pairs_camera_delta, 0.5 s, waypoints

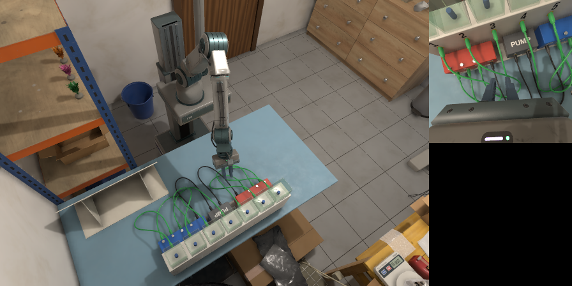R 61 147 1219, 12 81 58, -94 28 -19, 20. Base. Camera 1266, 2 -53 -84

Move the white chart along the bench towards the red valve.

position x=-99 y=-67 z=-65 rotation rx=+0.6 ry=+13.2 rz=+31.3 grip=+11 | base forward=+0 left=+0 turn_left=-0.1
